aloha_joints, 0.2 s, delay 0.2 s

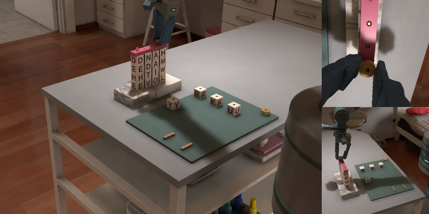R joints 0 54 71 -2 44 96, 748 -11 186, 19 -1 -98, 98 -7 19, 24. Torso joints 220. Base. Camera -387 827 679, 70 -53 -47, -59 -81 2
[-0.004, 0.949, 1.246, -0.030, 0.766, 1.667, 0.27, 0.220, 0.000, 0.000, 0.000]

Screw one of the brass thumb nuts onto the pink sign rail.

[-0.038, 0.976, 1.197, -0.205, 0.849, 2.542, 0.38, 0.220, 0.000, 0.000, 0.000]
